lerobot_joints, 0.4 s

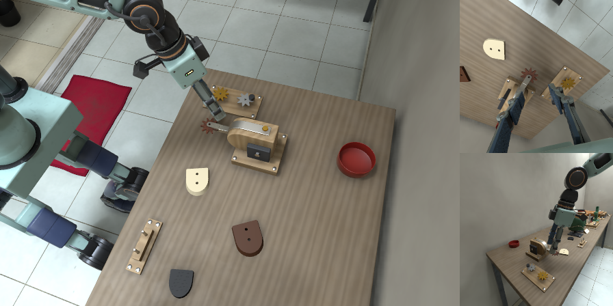R joints -14 14 17 108 -9 42 -13, 484 240 123, 27 11 -96, -74 66 -13, 60. Torso joints 225. Base. Camera 734 -160 746, -23 41 -88, 92 38 -6
{"j1.pos": -14.3, "j2.pos": 13.5, "j3.pos": 16.7, "j4.pos": 108.3, "j5.pos": -9.2, "j6.pos": 42.0, "j7.pos": -13.2, "grip.pos": 43, "t1.pos": 224.9, "forward.pos": 0.0, "left.pos": 0.0, "turn_left.pos": 0.0}

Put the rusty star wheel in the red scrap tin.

{"j1.pos": -15.4, "j2.pos": 6.7, "j3.pos": 12.1, "j4.pos": 121.2, "j5.pos": -8.0, "j6.pos": 29.3, "j7.pos": 11.3, "grip.pos": 43, "t1.pos": 224.9, "forward.pos": -0.1, "left.pos": -0.2, "turn_left.pos": 0.0}
